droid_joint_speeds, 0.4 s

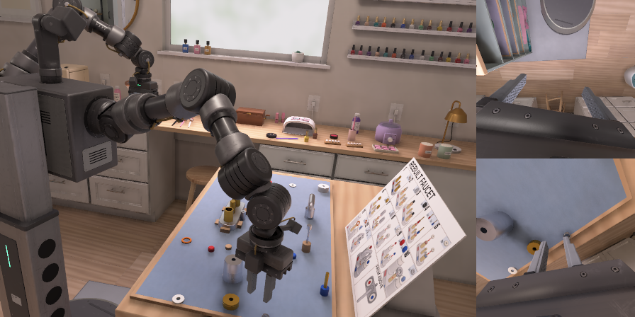R joints 22 119 -142 68 36 46 -76, -137 -818 67, 0 1 -100, -19 -98 -1, 30. L joints 147 -10 -132 99 -28 48 -156, 456 -21 219, 0 0 -100, 0 100 0, 110. Torso joints 706. Base. Camera -749 -1034 619, 84 40 -36, 45 -89 6

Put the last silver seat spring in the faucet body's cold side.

[0.45, -0.05, -0.11, -0.29, -0.36, 0.19, -0.19, 0.72, 0.00, 0.00, 0.00, 0.00, 0.00, 0.00, 0.00, 0.00, 0.000, 0.000, 0.000, 0.000]
